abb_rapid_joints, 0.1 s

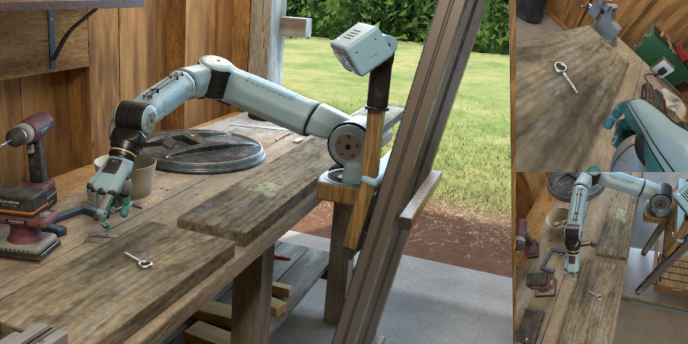R joints 0 72 83 99 -74 44 3, 606 463 71, 0 0 -100, -8 100 -1, 36, tips 15 12 112, 16 82 114, 7 44 74, -10 40 64, -22 39 59. Torso joints 597. Camera -190 1524 595, 38 -88 -29, -91 -41 5
MoveAbsJ [0.4,71.6,83.5,99.2,-74.4,44.3,2.6], vmax, fine, tool0;
g_MoveTo 36.0;
Set_thumb [15.2,11.9,112.4];
Set_index [15.6,82.0,113.7];
Set_middle [6.5,43.9,73.8];
Set_ring [-10.0,40.0,64.5];
Set_little [-21.7,39.5,59.3];
Set_torso [597.5];

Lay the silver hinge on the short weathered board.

MoveAbsJ [4.8,79.0,87.5,93.9,-66.7,51.4,-21.2], vmax, fine, tool0;
g_MoveTo 37.5;
Set_thumb [14.2,9.9,114.5];
Set_index [15.4,83.1,114.9];
Set_middle [6.5,44.0,73.4];
Set_ring [-10.0,40.1,65.9];
Set_little [-21.6,39.7,59.3];
